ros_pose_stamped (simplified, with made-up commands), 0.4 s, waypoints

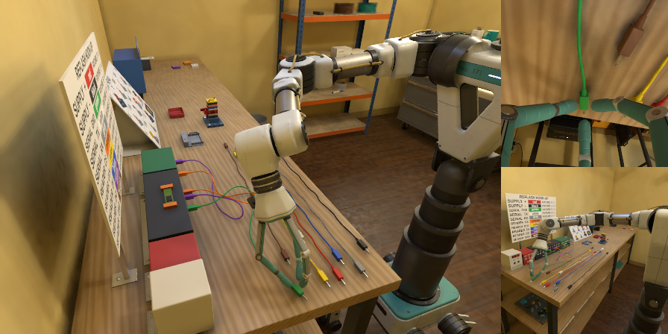R 606 146 33, -14 48 -87, -95 16 25, 20, tips 0 -16 199, 14 8 200, -14 8 200. Base. Camera 836 505 567, -28 -80 -53, -94 33 0
pose: {position: {x: 0.6061, y: 0.1457, z: 0.0326}, orientation: {x: -0.600, y: 0.757, z: 0.240, w: 0.095}}
gripper: {position: 0.0197}
thumb: {thumb_x: 0.0000, thumb_y: -0.0163, thumb_z: 0.1995}
index: {index_x: 0.0140, index_y: 0.0081, index_z: 0.2000}
middle: {middle_x: -0.0141, middle_y: 0.0082, middle_z: 0.1995}
base: {forward: 0.0000, left: 0.0000, turn_left: 0.000}

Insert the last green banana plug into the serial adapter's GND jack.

pose: {position: {x: 0.6070, y: 0.1458, z: 0.0148}, orientation: {x: -0.600, y: 0.757, z: 0.239, w: 0.096}}
thumb: {thumb_x: 0.0000, thumb_y: -0.0169, thumb_z: 0.1996}
index: {index_x: 0.0147, index_y: 0.0086, index_z: 0.1997}
middle: {middle_x: -0.0142, middle_y: 0.0086, middle_z: 0.1993}
